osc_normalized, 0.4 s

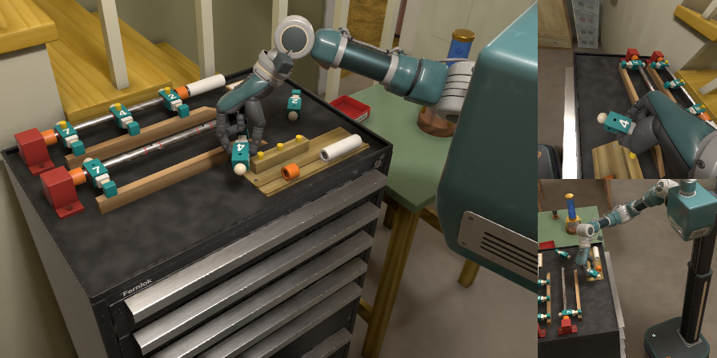R 534 -107 79, -23 19 -95, 79 61 -7, 14, tips 15 25 124, 15 64 125, 7 45 63, -10 42 56, -22 41 51. Base. Camera 19 472 651, 47 -61 -64, -78 -63 2

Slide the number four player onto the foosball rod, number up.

[0.058, -0.116, 0.002, -0.136, -0.036, -0.421, 0.99, 0.000, 0.000, 0.000, 0.000, 0.000, 0.000, 0.000, 0.000, 0.000, -0.002, 0.007, -0.004, 0.000, 0.000, 0.000, 0.000, 0.000, 0.000]
